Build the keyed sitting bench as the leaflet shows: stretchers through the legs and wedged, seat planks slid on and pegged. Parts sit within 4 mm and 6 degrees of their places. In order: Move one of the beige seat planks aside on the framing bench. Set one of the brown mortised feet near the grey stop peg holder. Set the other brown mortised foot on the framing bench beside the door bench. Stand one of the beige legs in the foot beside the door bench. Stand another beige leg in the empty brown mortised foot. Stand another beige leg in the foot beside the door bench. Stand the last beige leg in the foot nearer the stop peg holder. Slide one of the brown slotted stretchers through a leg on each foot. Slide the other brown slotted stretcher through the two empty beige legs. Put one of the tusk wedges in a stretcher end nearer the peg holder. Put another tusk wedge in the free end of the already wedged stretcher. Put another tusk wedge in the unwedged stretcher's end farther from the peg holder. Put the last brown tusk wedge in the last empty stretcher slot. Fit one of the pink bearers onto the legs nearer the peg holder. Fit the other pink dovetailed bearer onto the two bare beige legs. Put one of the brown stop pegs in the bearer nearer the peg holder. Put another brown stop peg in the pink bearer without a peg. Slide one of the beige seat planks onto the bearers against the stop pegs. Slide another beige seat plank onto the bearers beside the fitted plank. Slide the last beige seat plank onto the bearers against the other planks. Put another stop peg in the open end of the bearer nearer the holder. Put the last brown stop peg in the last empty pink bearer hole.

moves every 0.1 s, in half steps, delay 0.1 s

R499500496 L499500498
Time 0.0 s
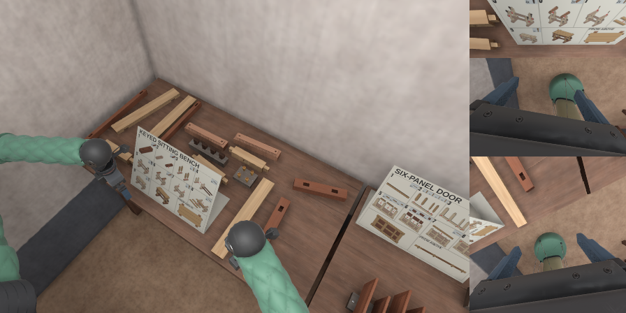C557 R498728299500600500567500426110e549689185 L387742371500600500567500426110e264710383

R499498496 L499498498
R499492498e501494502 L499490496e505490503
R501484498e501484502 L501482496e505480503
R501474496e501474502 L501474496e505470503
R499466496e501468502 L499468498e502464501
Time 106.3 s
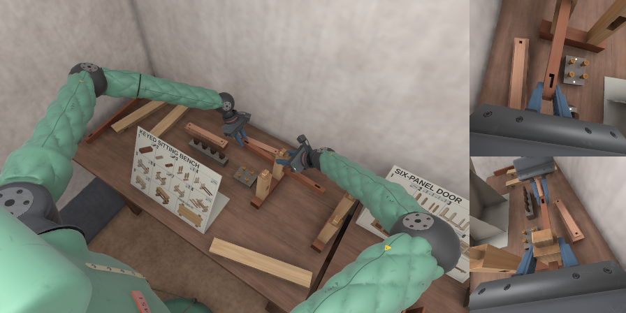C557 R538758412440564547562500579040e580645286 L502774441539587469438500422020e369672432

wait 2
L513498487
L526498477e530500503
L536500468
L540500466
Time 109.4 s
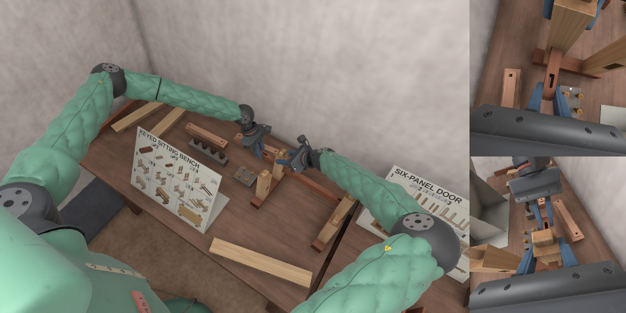C557 R538758412440564547562500579040e580645286 L523774423539587470439500421020e389673432

L534500472
L527500476
L520500483
L513500487
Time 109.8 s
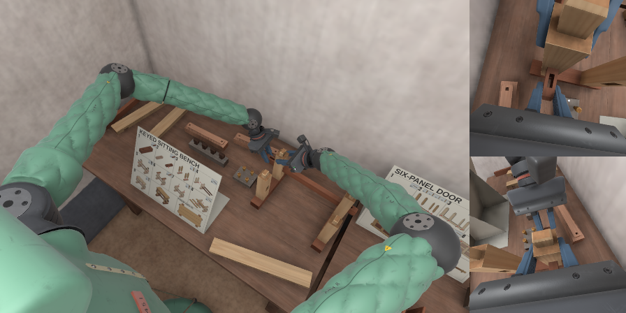C557 R538758412440564547562500579040e580645286 L530774418539587470439500421020e394673431

hold
L502500496
L501500497
hold
hold
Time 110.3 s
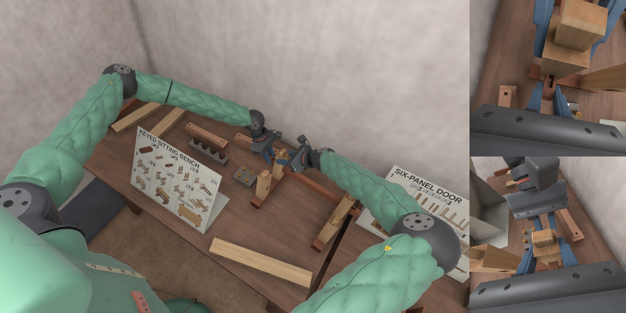C557 R538758412440564547562500579040e580645286 L531774417539587470439500421020e395673431

R501498497500500500518 L501500497500500500516
hold
hold
hold
hold
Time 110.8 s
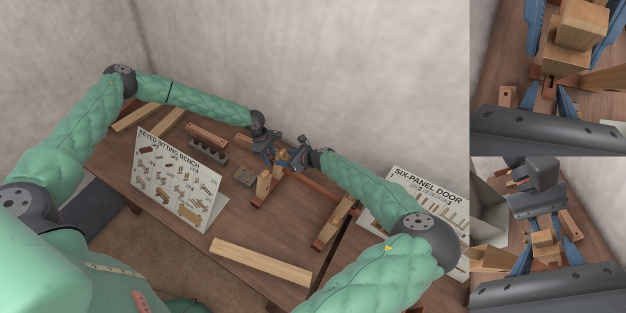C557 R538758412440564547562500579058e580645286 L531774417539587470439500421036e395673431

hold
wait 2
R510488489 L496480500
R521472480 L489458505500498500504
R537450465 L470436512500496500500e468464508
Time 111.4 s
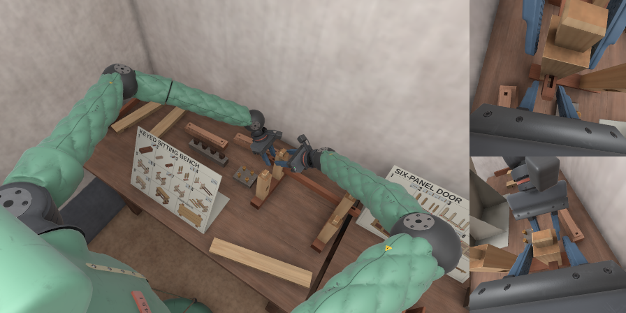C557 R539757411440564547562500579058e582643284 L531771418539587470439500421036e393672432

R540438454 L450434517501494502500e454458510
R511436439 L421458528500488504500e429468507
R472450428 L401494531497482507500e418486501
R445466423 L394510533498480508500e414490497
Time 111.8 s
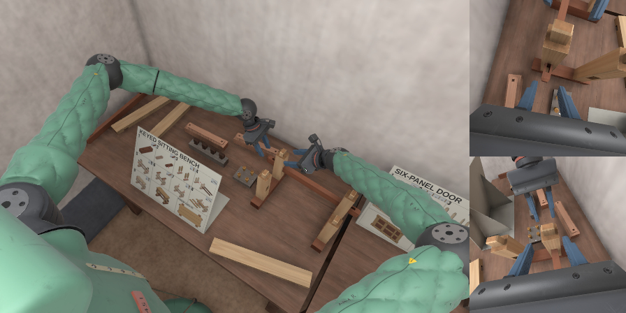C557 R543745401440564548562500578058e587631273 L518761423539588472445499417040e377664433

R435480423 L390512536498478508500e414488495
R440502434 L394512533498478508500e419490492
R452520445500500500500 L392512535498478508500e417490488
R464528461 L389514534498480508500e418490485
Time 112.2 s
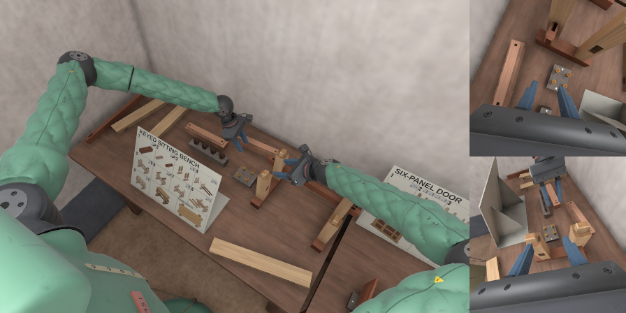C557 R531742386440564548562500578058e590627266 L495764431538590477459495409040e358661432

R479526473 L389514534498480508500e418490483
R488516484 L392510535500480507500e422490481
R494510490 L393510532501480509500e425488478
R496506493 L389510534499478510500
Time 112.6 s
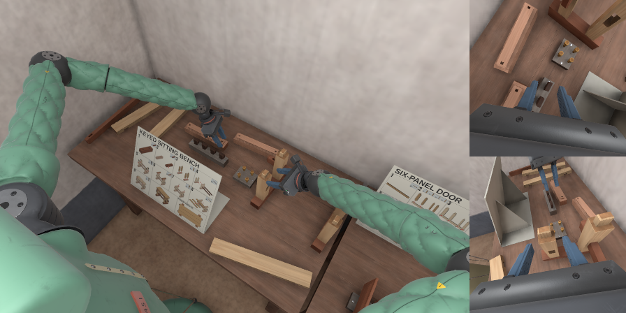C557 R526746382440564548562500578058e591629265 L472766439536591482473492404040e339658427

L394510534498478508500
R501502497 L394512534498480508500
L391512533500480507500
L391510533500478507500e436488469
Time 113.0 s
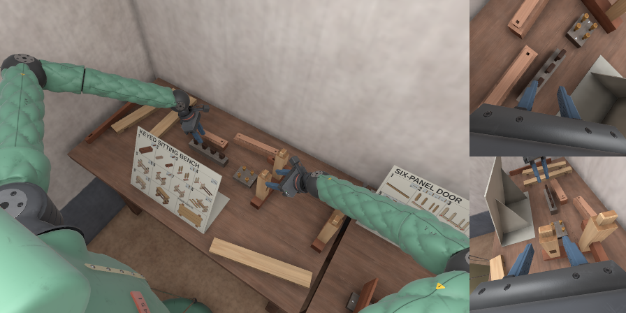C557 R526747382440564547562500578058e591630265 L449769447533593487489490401040e323657421

L389510534498478508500e440490469
L392510535498480508500e446488470
L391512533498480508500
L391510533500478507500
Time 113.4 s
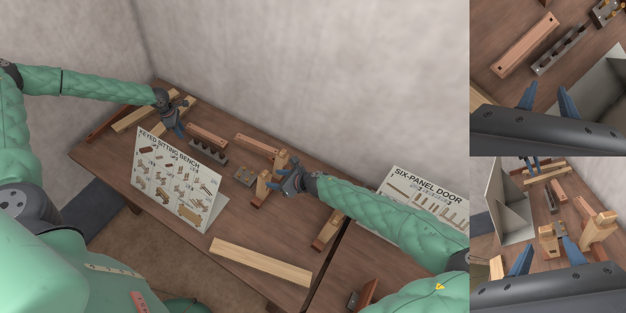C557 R526747382440564547562500578058e591630265 L426771455530595491505489401040e309654413

L391510533501478509500
L389512534499478510500
L391510533498480508500
L393510532500478507500
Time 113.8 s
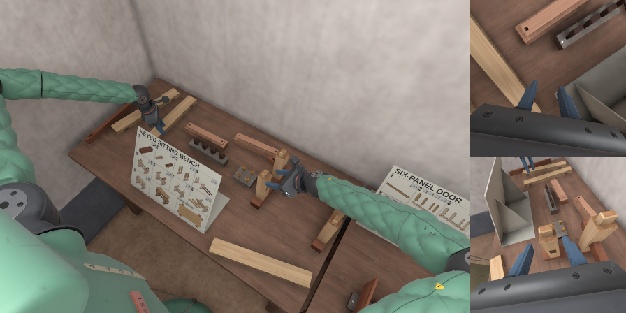C557 R526747382440564547562500578058e591630265 L403774463525597494522489403040e298653406

L389512534501478509500
L391514533499476510500
L393516532499474510500
L390520531497472511500
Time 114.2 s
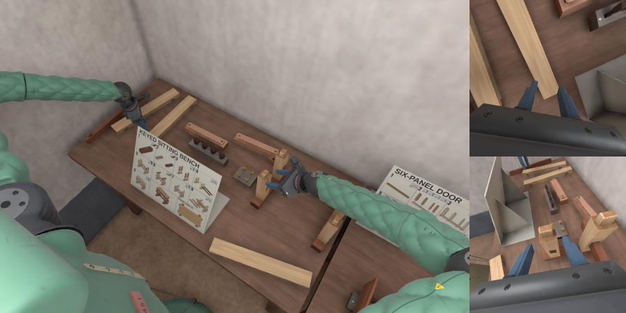C557 R526747382440564547562500578058e591630265 L380776470520598497538490408040e291651400

L389520534497470511500
L391520533497470511500
L391522533500468512500
L391524533500466512500
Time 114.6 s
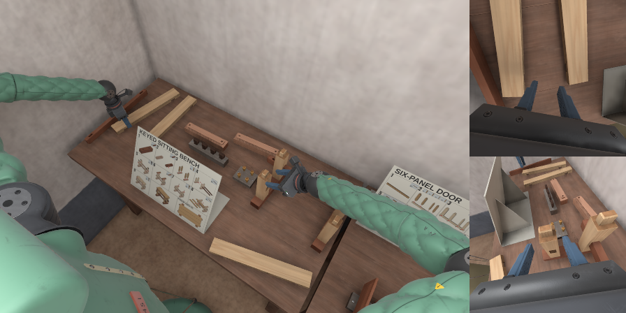C557 R526747382440564547562500578058e591630265 L356781478513599499558492419040e288651397

L394524531499468513500
L399522528499470513500
L410518526500472512500
L433514518501478509500
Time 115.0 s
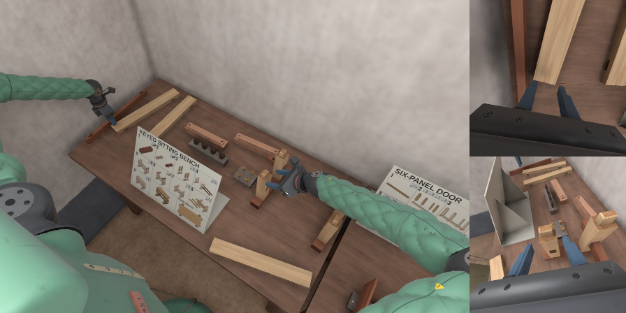C557 R526747382440564547562500578058e591630265 L334786485504600500576497435040e288651397

L454510513499486506500
L471506506499492503500
L482502502499494503500
L492500498
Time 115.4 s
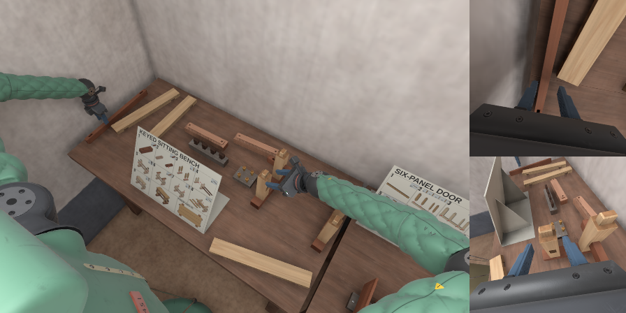C557 R526747382440564547562500578058e591630265 L325788488501600500582499443040e289652398

hold
L499498498
hold
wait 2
L501514497
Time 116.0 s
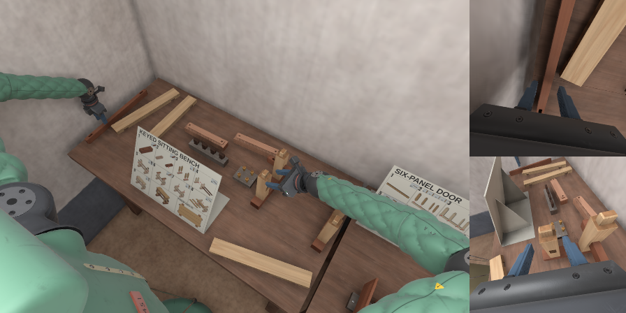C557 R526747382440564547562500578058e591630265 L324788488500600500583500443040e289652398

L501530497
L501540497
L501542497
L501536497
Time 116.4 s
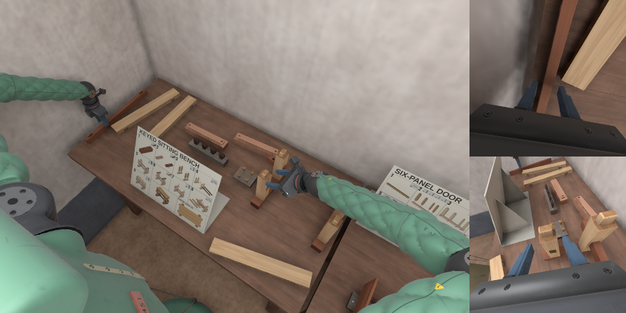C557 R526747382440564547562500578058e591630265 L325795488500600499582499443040e293654402

L499528498503500501500
L501520497
L498512497
L499506498
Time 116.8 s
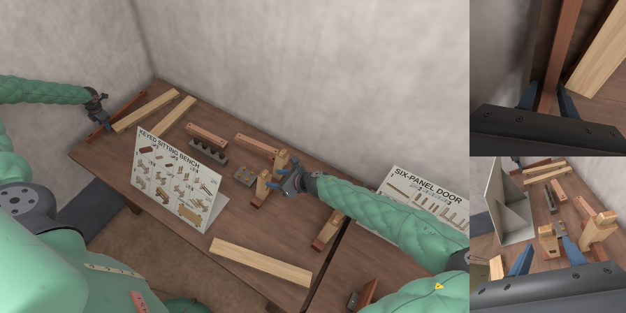C557 R526747382440564547562500578058e591630265 L324801488500600500582500443040e295656403

hold
hold
L501498497500500500460
hold
hold
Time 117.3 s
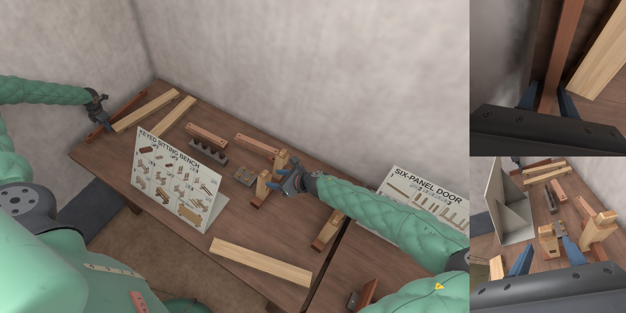C557 R526747382440564547562500578058e591630265 L324801488500600500582500443040e296657404

hold
hold
hold
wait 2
L501480497
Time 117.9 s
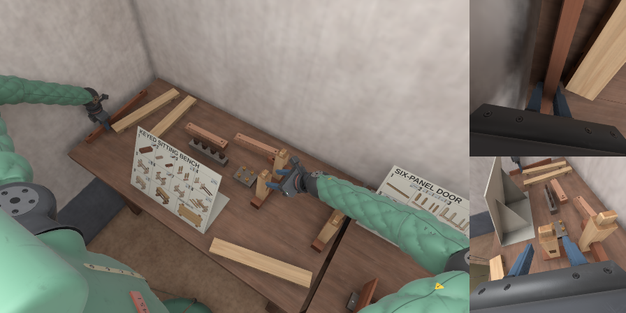C557 R526747382440564547562500578058e591630265 L324801488500600500582500443020e296657404

L503458498500502500500
L520440497500506500500
L541434493500514500500
L568442493502526499500
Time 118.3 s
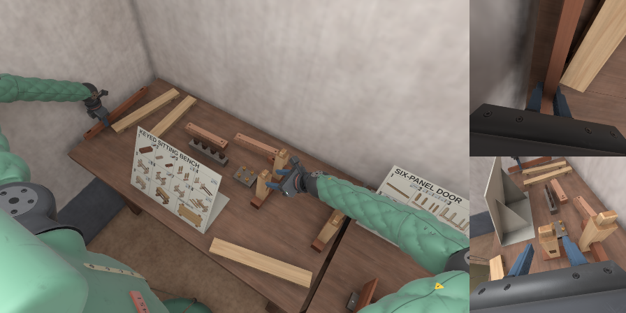C557 R526747381440564547562500578058e591630265 L329791488499600500579500439020e291653400

L589458491502534499500
L601470491500536500500
L602472490500536500500
L602470490501538497500
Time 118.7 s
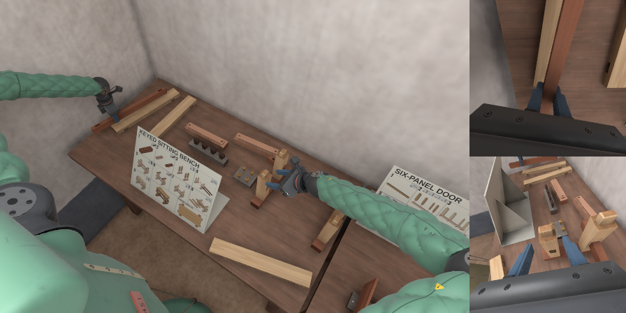C557 R526747382440564547562500578058e591630265 L346784487499600500564500423020e292653401

L600470490501536497500
L604470489502538499500
L603472488502536499500
L601474484500536500500
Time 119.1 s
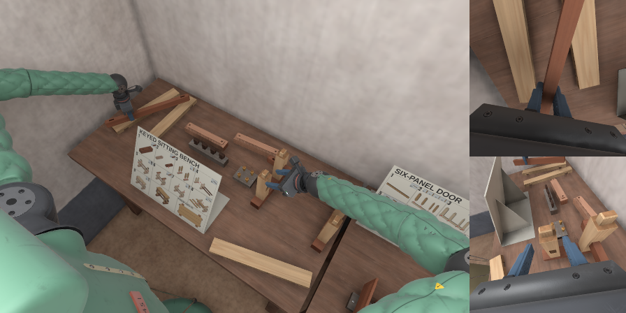C557 R526747382440564547562500578058e591630265 L370778484500600500537501407020e298654406

L603478476499536498500e542506533
L603482469501536497500
L604484463501536497500
L596490454500536500500
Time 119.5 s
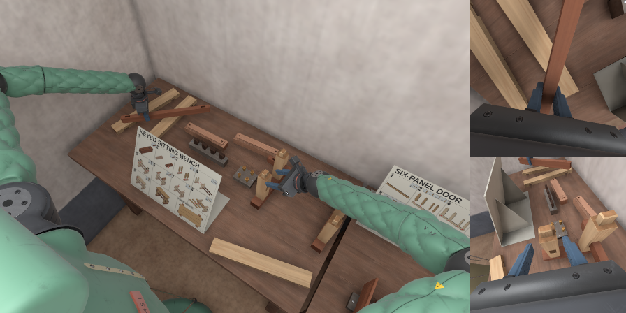C557 R526747382440564547562500578058e591630265 L392774478500600500511500401020e305655411

L599494447502534499500
L596498442501532497500
L592500440499532498500e549510529
L591502438499532498500e551510529
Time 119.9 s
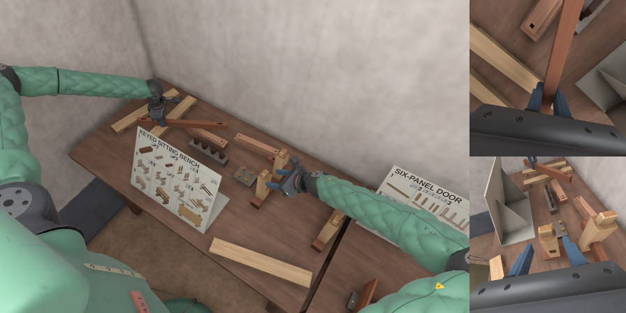C557 R526747382440564547562500578058e591630265 L412774467500600500485500401020e314658416

L591502438499530498500e553514528
L593502434499532498500e559514529
L591502438502532499500e564510531
L593502437501532497500e565518528
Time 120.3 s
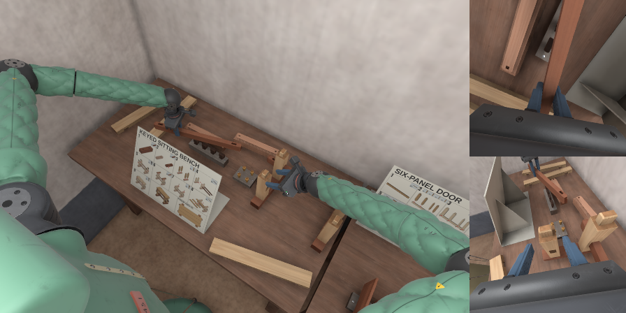C557 R526747382440564547562500578058e591630265 L431774454500600500463500407020e325660422

L593502437499532498500e569520528
L582502442499528498500e567518524
L572502450499524498500e563514522
L556500461499518498500e551508518
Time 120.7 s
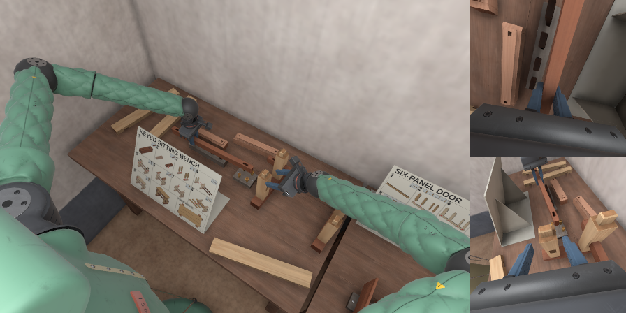C557 R526747382440564547562500578058e591630265 L449775442500600500444500417020e337663426

L539500471499514498500e541508512
L524498482
L514498489499504498500
hold
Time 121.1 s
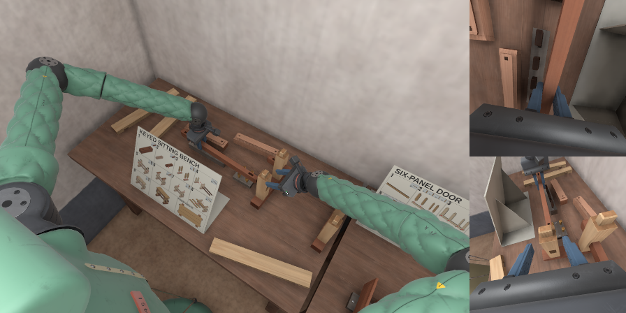C557 R526747382440564547562500578058e591630265 L455775438501600500439500421020e342664428

L502498496
hold
hold
L500498496
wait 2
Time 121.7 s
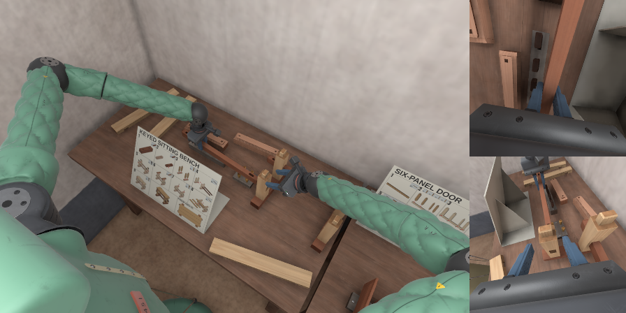C557 R526747382440564547562500578058e591630265 L455775438501600499438500421020e342664428

hold
R492512503
R483524511
R476534518
R477536519
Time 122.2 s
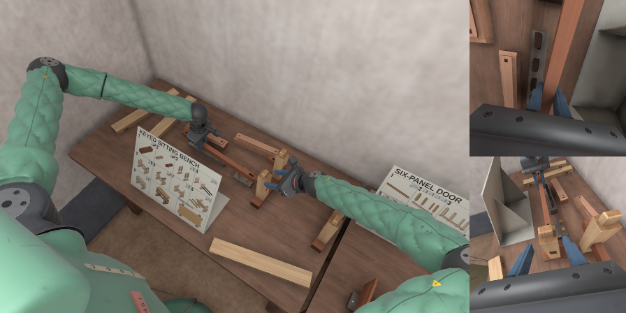C557 R524750383440564547562500578058e589633269 L455775438501600499438500421020e342664428

R476534515
R484524512
R488518507
R492512503
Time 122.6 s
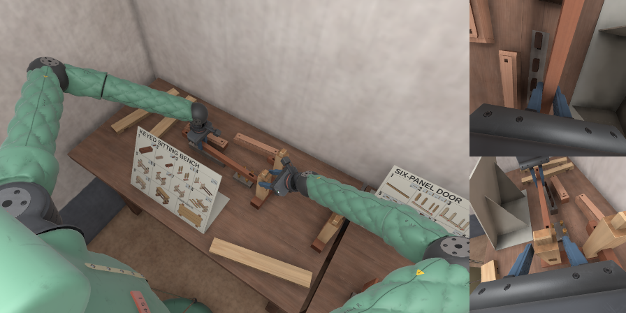C557 R520757387440564547562500578058e588639273 L455775438501600499438500421020e342664428

R496506500
hold
hold
R500500496500500500460
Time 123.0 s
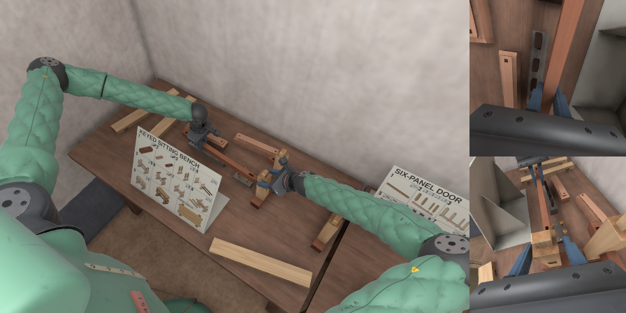C557 R519758388440564547562500578058e587639274 L455775438501600499438500421020e342664428

R500500496500500500460
R501500497500500500460
R501500497500500500460
R499500498500500500490
R499500498500500500490
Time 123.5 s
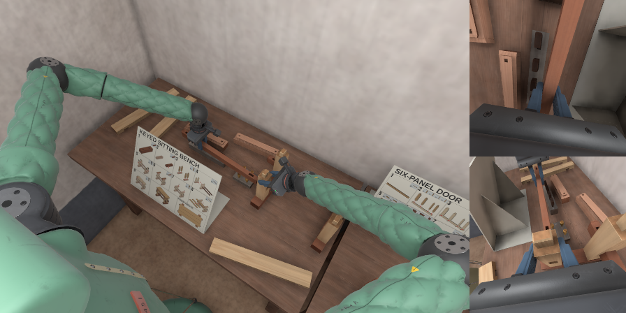C557 R519758388440564547562500578040e587639274 L455775438501600499438500421020e342664428

R501500497500500500490
R500500496
hold
hold
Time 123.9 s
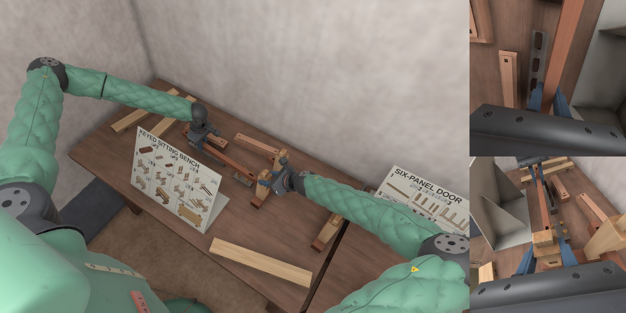C557 R519758388440564547562500578040e587639274 L455775438501600499438500421020e342664428

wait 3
L506498494500502500500
L513498490
R501500497 L515498486
L515498486
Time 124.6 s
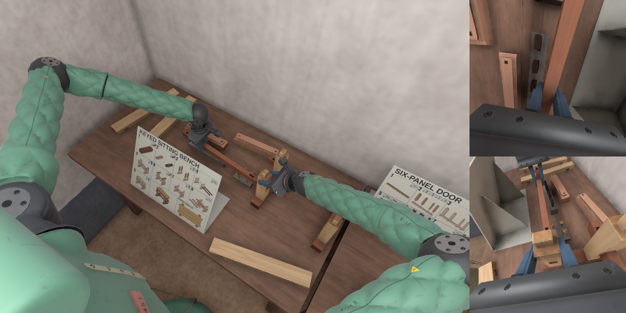C557 R519758388440564547562500578040e587639274 L457775437500600500438500422020e344664428

L520498483
L526498477
L538498467
L552498458
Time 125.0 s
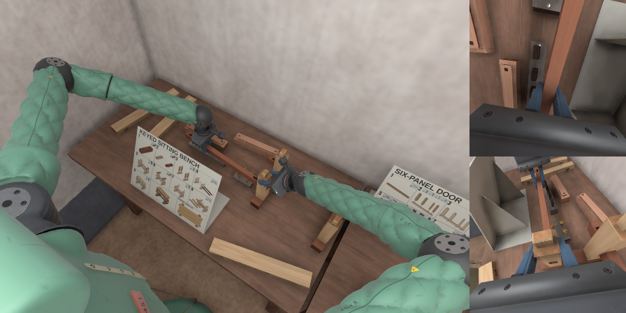C557 R519758388440564547562500578040e587639274 L461775433500600500438500422020e349665429

L559500451e562510513
L561500450
L561498450
L560498448
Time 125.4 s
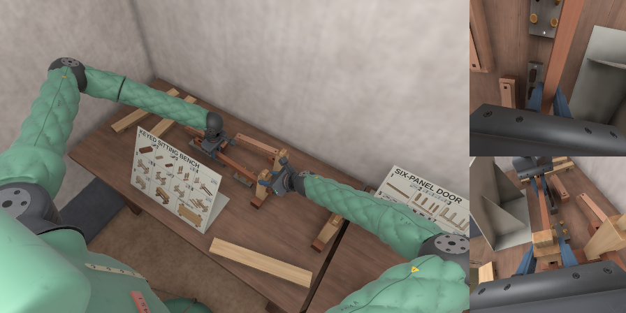C557 R519758388440564547562501578040e587639274 L473775424500600500438500422020e361668431

L558498450
L559498451
L559498451e573510504
L561498450
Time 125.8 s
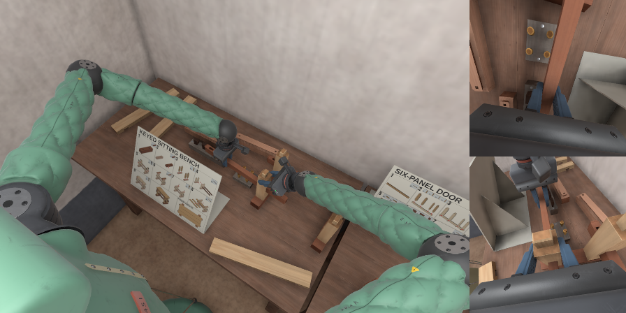C557 R519758388440564547562500578040e587639274 L486775414500600500438500422020e373670432

L559498451
L554498454
L545498462
L532500473
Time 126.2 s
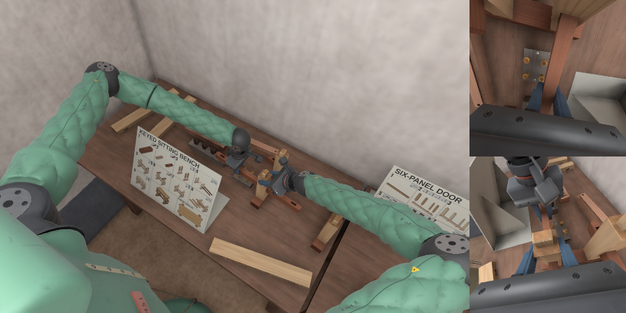C557 R519758388440564547562500578040e587639274 L498775404500600500438500422020e385673432

L522500482
L513498487
L506498491
L503500493502500499514
